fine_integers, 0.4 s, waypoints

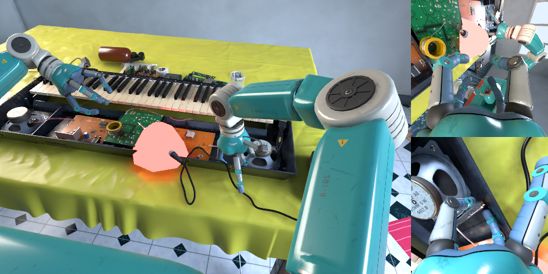R 541 -197 19, 2 -17 -98, -22 96 -17, 22, tips 0 -18 123, 96 0 109, 0 18 123, -96 0 109. L 559 176 171, -10 -86 -50, 66 -43 61, 50, tips 0 32 123, 32 0 124, 0 -31 124, -32 0 123. Camera 36 -194 559, 74 13 -66, 18 -98 2
54121,-19731,1868,-3469,31093,-2744,2225,0,-1795,12279,9591,0,10853,0,1770,12304,-9553,0,10924,55913,17585,17055,20190,7034,-5407,4973,0,3164,12325,3204,0,12364,0,-3149,12364,-3177,0,12338

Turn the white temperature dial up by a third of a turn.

54128,-19806,1893,-3451,31098,-2720,1563,0,-1445,12279,9578,0,10844,0,1320,12304,-9640,0,10875,55936,17519,17091,20261,6905,-5292,4980,0,3153,12321,3198,0,12366,0,-3161,12359,-3189,0,12333
